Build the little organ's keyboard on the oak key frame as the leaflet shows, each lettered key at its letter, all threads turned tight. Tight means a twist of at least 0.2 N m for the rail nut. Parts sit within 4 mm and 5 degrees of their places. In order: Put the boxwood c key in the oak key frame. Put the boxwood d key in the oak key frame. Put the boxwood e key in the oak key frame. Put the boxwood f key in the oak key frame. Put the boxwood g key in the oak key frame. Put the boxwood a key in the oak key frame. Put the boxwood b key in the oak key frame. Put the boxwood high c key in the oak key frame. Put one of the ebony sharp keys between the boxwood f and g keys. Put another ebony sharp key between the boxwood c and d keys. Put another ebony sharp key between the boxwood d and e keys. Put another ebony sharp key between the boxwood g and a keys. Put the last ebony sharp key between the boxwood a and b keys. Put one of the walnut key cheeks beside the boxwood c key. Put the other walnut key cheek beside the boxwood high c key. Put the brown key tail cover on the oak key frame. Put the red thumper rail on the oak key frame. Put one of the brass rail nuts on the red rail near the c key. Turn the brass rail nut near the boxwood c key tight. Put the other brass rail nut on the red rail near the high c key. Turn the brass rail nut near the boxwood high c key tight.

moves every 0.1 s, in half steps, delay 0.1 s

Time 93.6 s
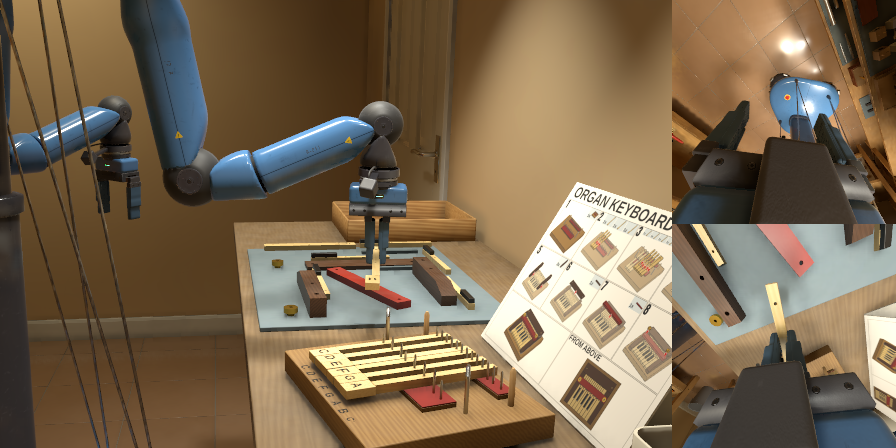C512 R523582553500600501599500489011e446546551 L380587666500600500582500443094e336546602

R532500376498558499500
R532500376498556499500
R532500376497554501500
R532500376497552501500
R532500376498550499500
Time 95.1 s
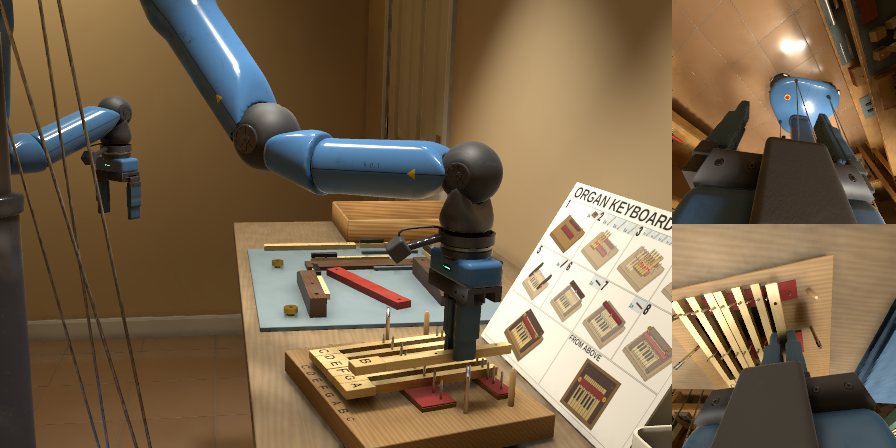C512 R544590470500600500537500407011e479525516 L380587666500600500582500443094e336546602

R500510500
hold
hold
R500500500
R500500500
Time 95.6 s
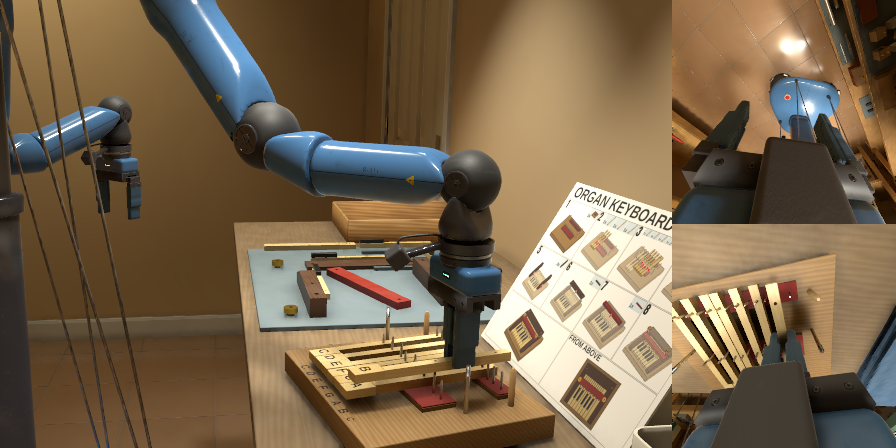C512 R544591470500600500537500407011e479525516 L380587666500600500582500443094e335546602

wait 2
R500500500
R499504502
R501506503
R502506501
R500506500
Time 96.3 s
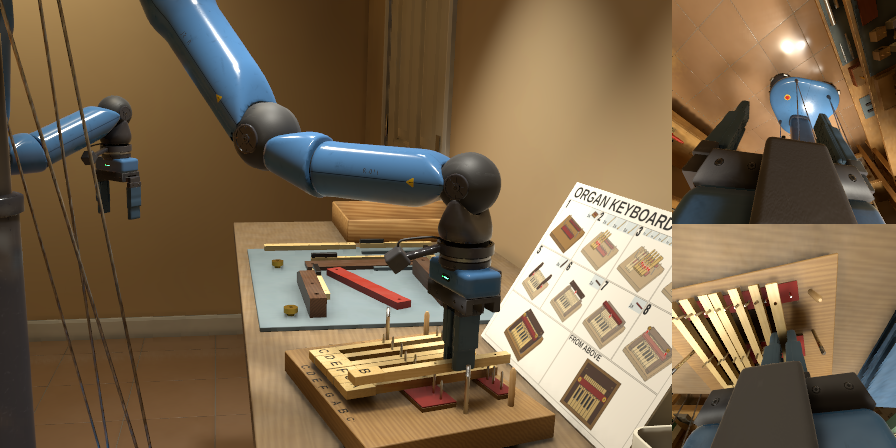C512 R544592470500600500537500407011e479525516 L380587666500600500582500443094e336546602

R498508499
R498508499
R500508500
R500510500
R500510500
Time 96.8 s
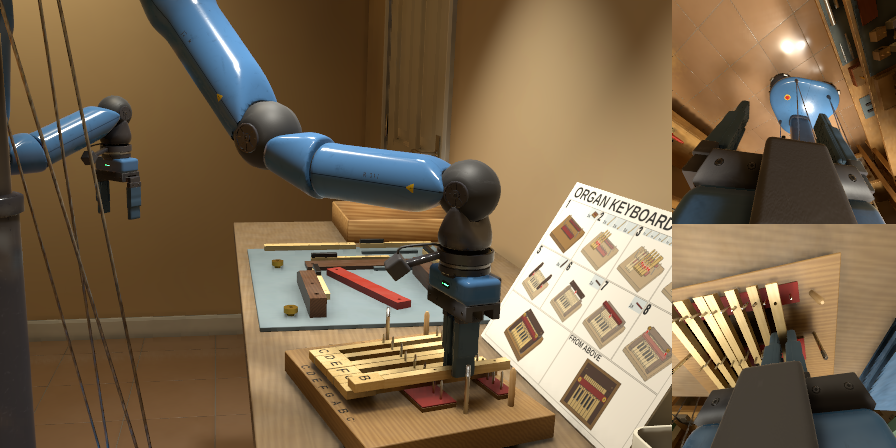C512 R544595470500600500537500407011e480525515 L380587666500600500582500443094e336546602

R500508500
R500508500
R500510500
R500510500
R500508500
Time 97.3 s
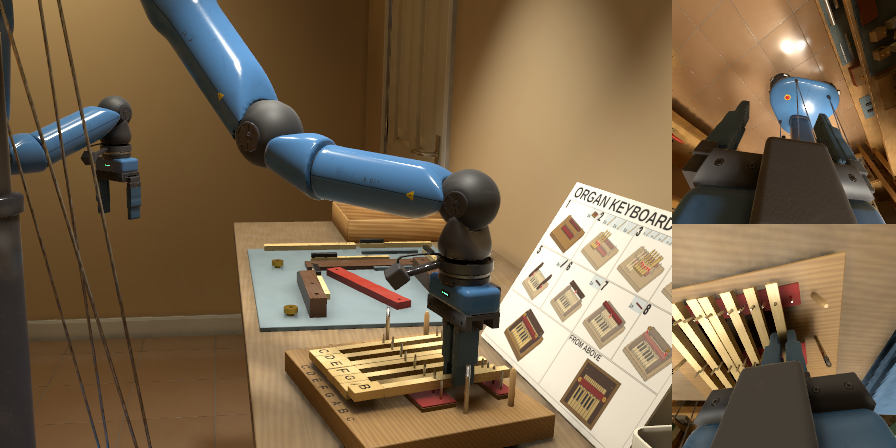C512 R545598470500600500537500407011e480524515 L380587666500600500582500443094e336546602

R500508500
R500508500
hold
hold
R500502500500500500510
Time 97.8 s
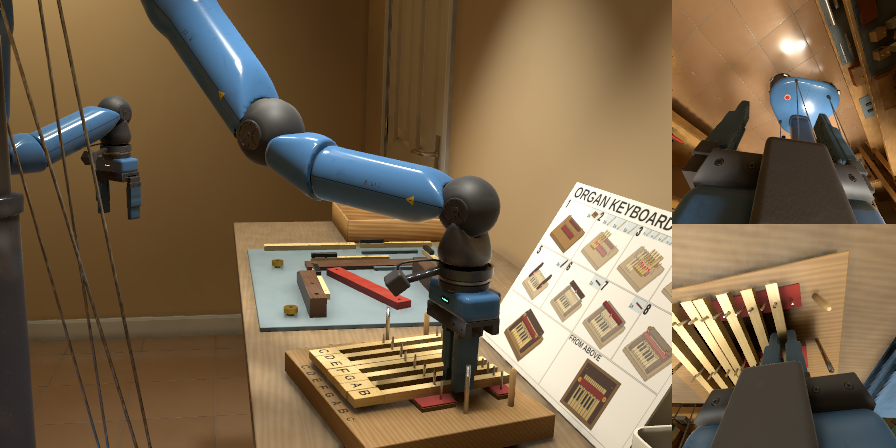C512 R545599470500600500537500407011e481524515 L380587666500600500582500443094e335546602

R500502500500500500507
hold
hold
hold
hold
hold
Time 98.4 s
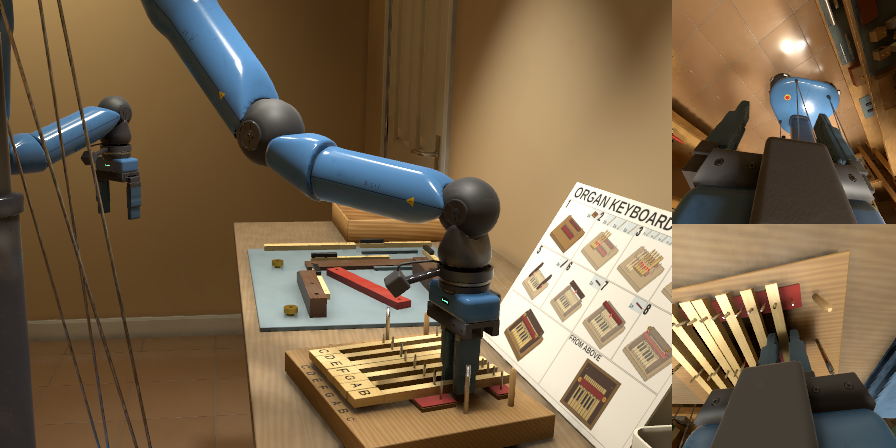C512 R545600470500600500537500407018e480524515 L380587666500600500582500443094e336546602

hold
R499478502
R498456503500500500516
R495442514
R491436535
R478448570500492500500
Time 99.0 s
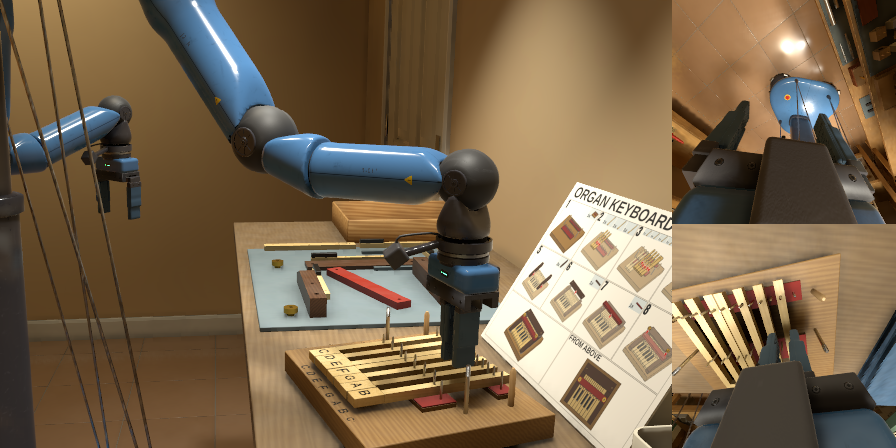C512 R544590472500600500537500407023e478526517 L380587666500600500582500443094e336546602

R469466602502480501500
R464482619502470501500
R463492625502464501500
R462500626502460501500
R463502625502456501500
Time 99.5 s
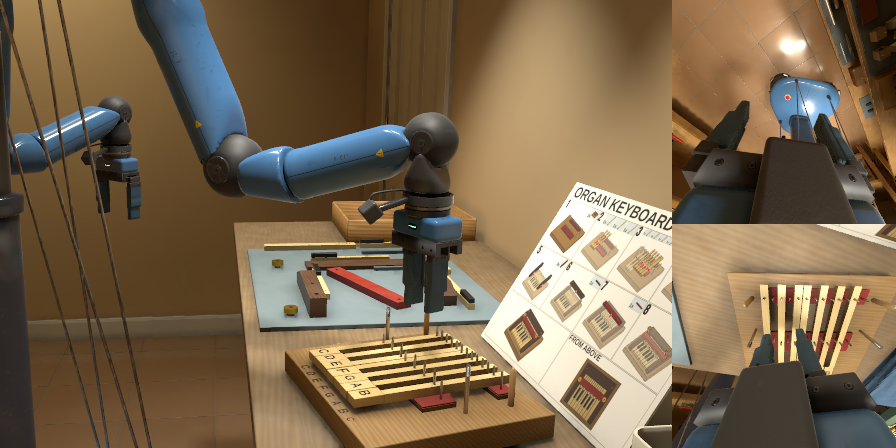C512 R535582502501600500558499419034e465539533 L380587666500600500582500443094e335546602

R461502624500452500500
R461502624500448500500
R463502625502446501500
R462502626502446501500
R462502626502444501500
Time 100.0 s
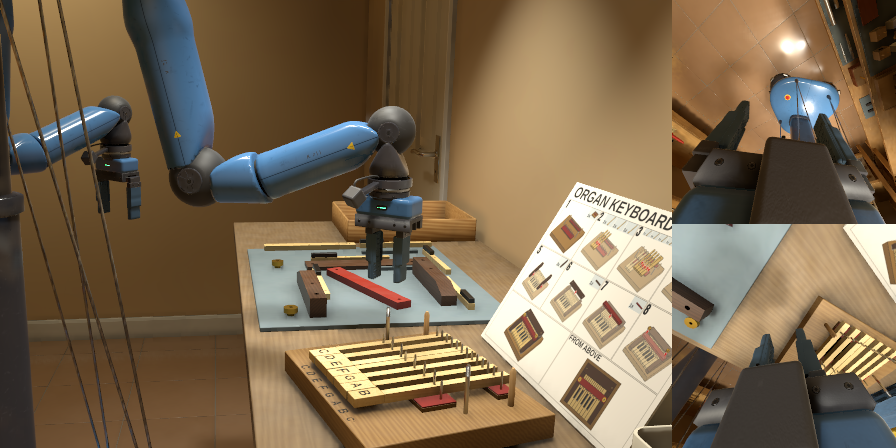C512 R524583536501600499589499455034e449545546 L380587666500600500582500443094e336546602

R463500625502442501500
R463500625502440501500
R462502626502438501500
R463502625502438501500
R463502625502440501500
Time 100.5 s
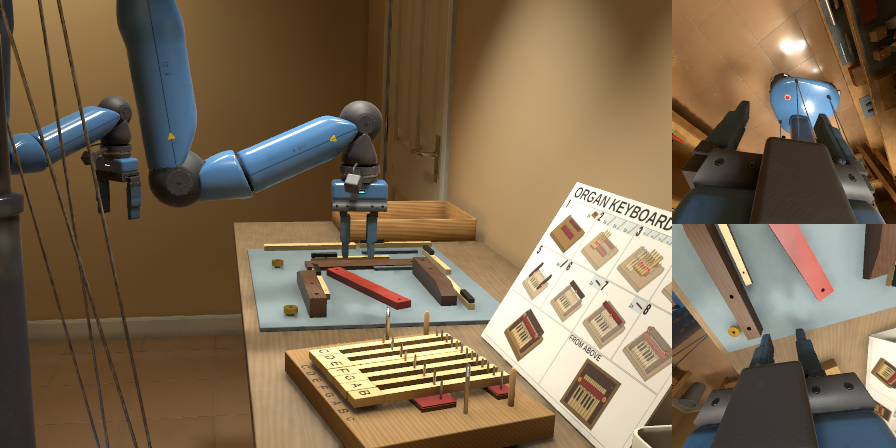C512 R513583571500600499600500510034e439547552 L380587666500600500582500443094e336546602

R462500626502440501500
R462500626502438501500
R463502625502438501500
R464500626502440501500
R463500628502442501500
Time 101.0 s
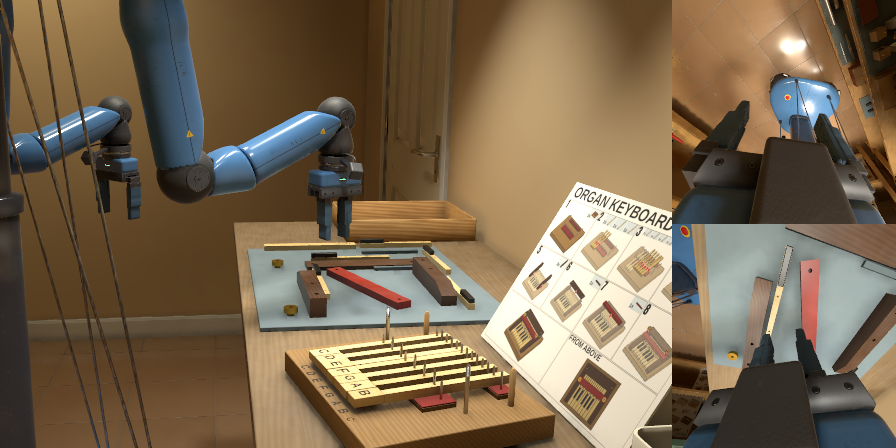C512 R503583605500600499578500563034e441546557 L380587666500600500582500443094e336546602

R463500628502442501500
R462500626502444501500
R462500626502446501500
R462500626503448499500
R463500628503450499500
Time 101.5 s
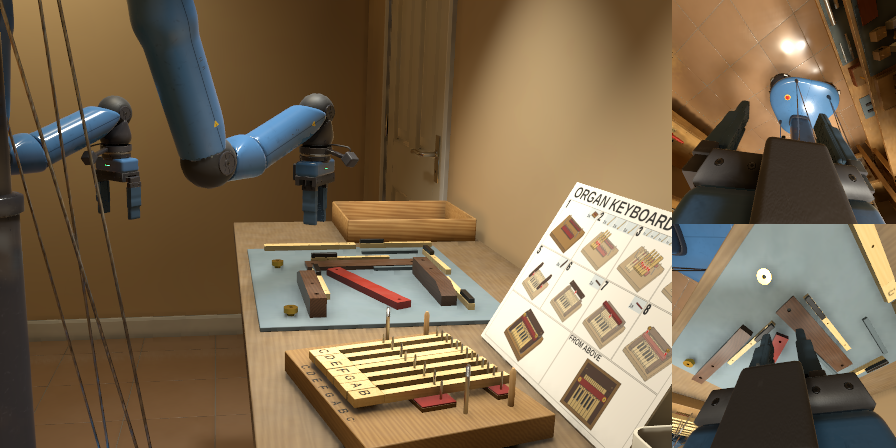C512 R492583640500600499535501594034e448542574 L380587666500600500582500443094e335546602

R462500626502452501500
R463502625502456501500
R464516619502460501500
R467530604503466499500
R480544568503476499500
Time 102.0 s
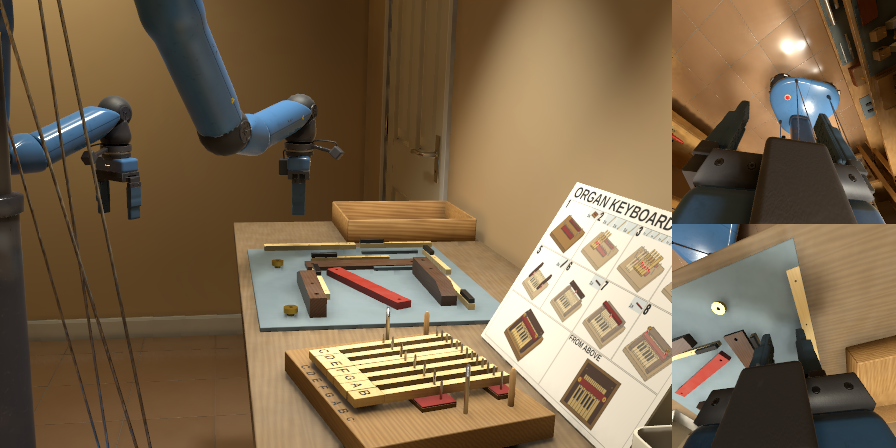C512 R482586673500600499494501600034e451531597 L380587666500600500582500443094e335546602

R490550532503484499500
R496538512
R499522502
R500510500500500500500
hold
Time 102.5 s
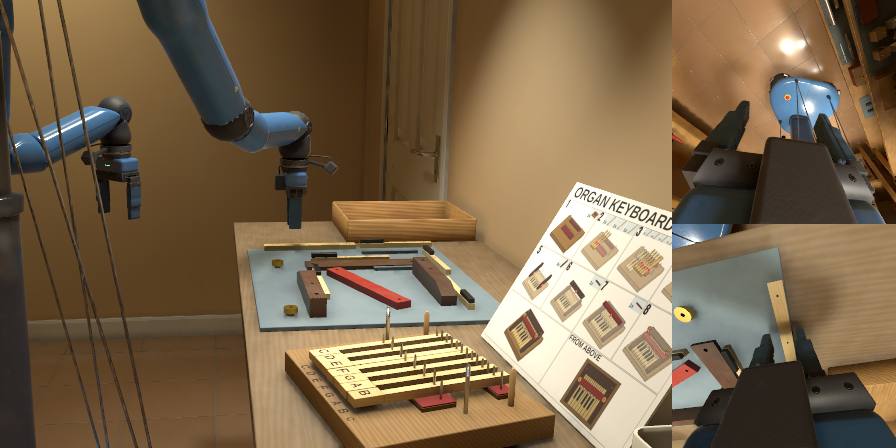C512 R480595680500600500485500599034e452525606 L380587666500600500582500443094e335546602

hold
hold
hold
hold
R500512500
R500526500
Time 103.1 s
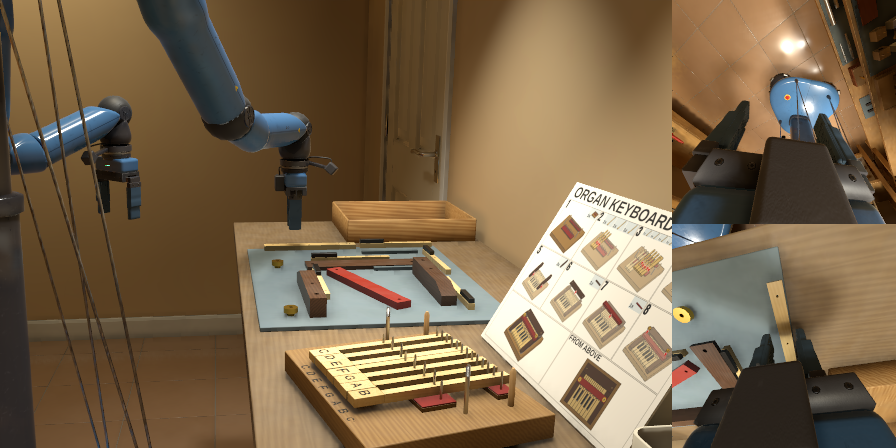C512 R480595680500600500485500599034e452524606 L380587666500600500582500443094e335546602

R498540499
R498546499
R500536500
R502522501
R500510500
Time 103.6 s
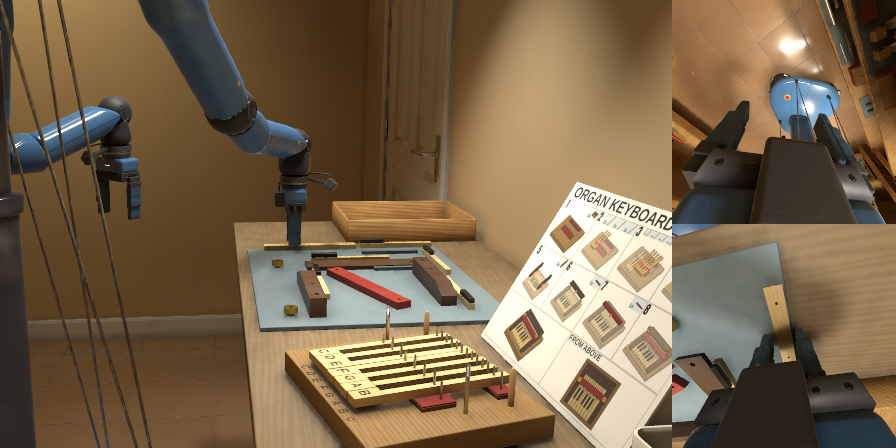C512 R480605680500600500485500599034e453522609 L380587666500600500582500443094e335546602

hold
hold
R498500499500498500466
hold
hold
